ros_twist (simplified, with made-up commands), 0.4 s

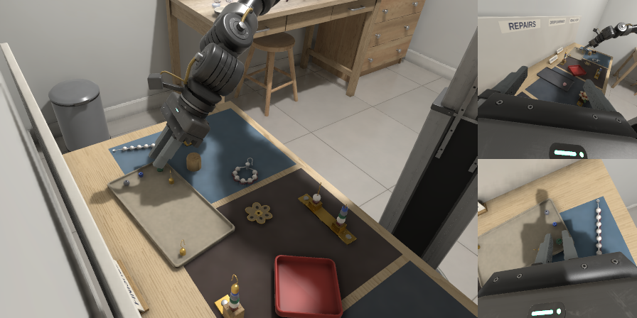R 510 -460 38, 56 -25 -79, -41 -91 0, 19. L 604 259 214, 24 -94 -24, -97 -23 -7, 110. Base. Camera 842 -10 507, -61 -46 -65, -63 77 4

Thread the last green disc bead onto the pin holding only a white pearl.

right_twist: {linear: {x: 0.000, y: 0.002, z: -0.037}, angular: {x: 0.00, y: 0.00, z: 0.00}}
right_gripper: {position: 0.019}
left_twist: {linear: {x: 0.000, y: 0.000, z: 0.000}, angular: {x: 0.00, y: 0.00, z: 0.00}}
left_gripper: {position: 0.110}
cmd_vel: {linear: {x: 0.000, y: 0.000}, angular: {z: 0.000}}
